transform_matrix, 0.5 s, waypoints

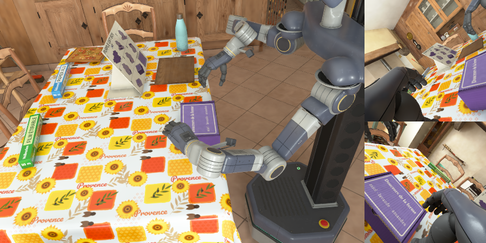R 430 -94 939, 20 6 -98, 94 28 21, 63, tips 15 7 125, 21 85 126, 4 86 125, -13 86 122, -27 89 109. L 579 226 921, 29 -55 -79, -36 70 -62, 71, tips 15 -3 125, 21 -89 125, 4 -90 126, -12 -90 121, -27 -92 108. Base. Camera 539 967 1593, 3 -78 -62, -100 3 -8
right matrix: -0.289 0.935 0.204 0.430 0.957 0.282 0.064 -0.094 0.002 0.214 -0.977 0.939; gripper: 0.063; thumb: 0.015 0.007 0.125; index: 0.021 0.085 0.126; middle: 0.004 0.086 0.125; ring: -0.013 0.086 0.122; little: -0.027 0.089 0.109
left matrix: -0.888 -0.361 0.285 0.579 -0.460 0.699 -0.547 0.226 -0.002 -0.617 -0.787 0.921; gripper: 0.071; thumb: 0.015 -0.003 0.125; index: 0.021 -0.089 0.125; middle: 0.004 -0.090 0.126; ring: -0.012 -0.090 0.121; little: -0.027 -0.092 0.108
base: 0.000 0.000 0.000

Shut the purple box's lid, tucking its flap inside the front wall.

right matrix: -0.381 0.892 0.242 0.381 0.925 0.367 0.102 -0.170 0.002 0.263 -0.965 0.957; gripper: 0.064; index: 0.021 0.086 0.126
left matrix: -0.891 -0.356 0.282 0.579 -0.455 0.703 -0.547 0.226 -0.004 -0.615 -0.788 0.921; thumb: 0.015 -0.003 0.124; index: 0.021 -0.090 0.125; middle: 0.004 -0.090 0.125
